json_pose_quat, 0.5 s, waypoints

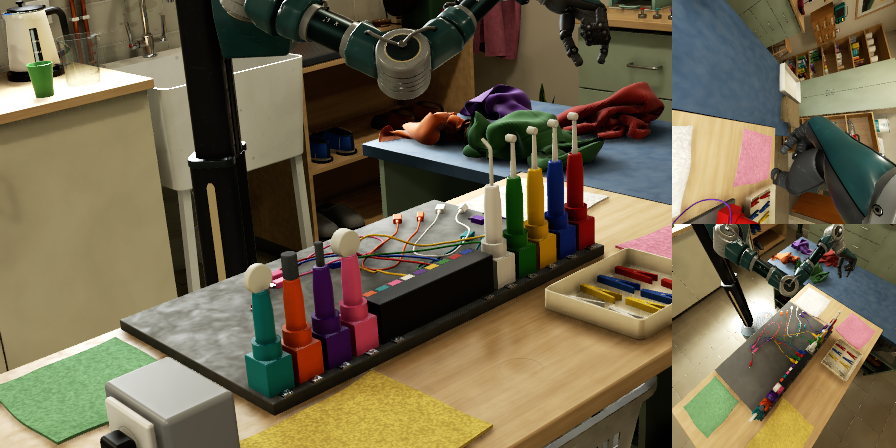R 684 -147 295, 12 -51 -85, 98 22 1, 14, tips 15 27 124, 15 67 126, 7 43 74, -10 40 66, -21 39 60. Base. Camera 584 -2125 710, -19 92 -34, 98 17 -8
{"arm": {"position": [0.684, -0.147, 0.295], "rotation": [0.213, 0.603, 0.750, -0.167], "gripper": 0.014, "thumb": [0.015, 0.027, 0.124], "index": [0.015, 0.067, 0.126], "middle": [0.007, 0.043, 0.074], "ring": [-0.010, 0.040, 0.066], "little": [-0.021, 0.039, 0.060]}, "base": [0.000, 0.000, 0.000]}

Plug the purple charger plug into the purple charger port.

{"arm": {"position": [0.660, -0.160, 0.266], "rotation": [0.153, 0.801, 0.531, -0.230], "thumb": [0.015, 0.026, 0.124]}}
